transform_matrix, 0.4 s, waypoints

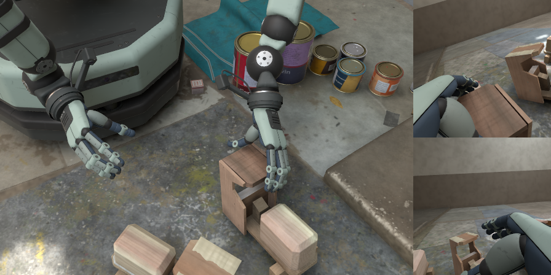R 471 -33 236, 57 67 -47, 82 -47 32, 81, tips 13 -10 103, 18 89 104, 3 90 105, -11 90 102. L 549 170 148, 18 -55 -82, -98 -10 -16, 81, tips 11 31 88, 18 -98 99, 3 -99 100, -11 -99 96. Camera 928 -113 769, -59 30 -75, 45 89 1
right matrix: 0.009 0.824 0.566 0.471 0.570 -0.469 0.674 -0.033 0.821 0.317 -0.474 0.236; gripper: 0.081; thumb: 0.013 -0.010 0.103; index: 0.018 0.089 0.104; middle: 0.003 0.090 0.105; ring: -0.011 0.090 0.102
left matrix: -0.008 -0.983 0.185 0.549 -0.831 -0.096 -0.547 0.170 0.556 -0.158 -0.816 0.148; gripper: 0.081; thumb: 0.011 0.031 0.088; index: 0.018 -0.098 0.099; middle: 0.003 -0.099 0.100; ring: -0.011 -0.099 0.096

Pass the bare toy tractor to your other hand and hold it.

right matrix: 0.008 0.824 0.566 0.471 0.570 -0.469 0.675 -0.033 0.822 0.317 -0.473 0.236
left matrix: -0.010 -0.983 0.184 0.547 -0.831 -0.095 -0.548 0.170 0.556 -0.158 -0.816 0.148; thumb: 0.012 0.025 0.095; index: 0.018 -0.094 0.102; middle: 0.003 -0.094 0.103; ring: -0.011 -0.095 0.099
